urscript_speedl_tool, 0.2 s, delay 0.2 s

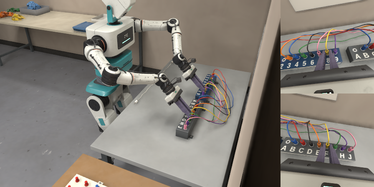R 262 848 1157, 64 70 -32, -44 0 -90, 15. L 399 847 1432, 64 70 -32, -44 0 -90, 15. Base. Camera 923, -1 52 85, 100 2 0

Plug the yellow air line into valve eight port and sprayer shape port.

speedl(in_tool([-0.018, 0.005, 0.017, 0.00, 0.00, 0.00]), a=5) # right
rq_move(254) # right
speedl(in_tool([-0.018, 0.000, 0.017, 0.00, 0.00, 0.00]), a=5) # left
rq_move(255) # left
set_base([0.000, 0.000, 0.00])
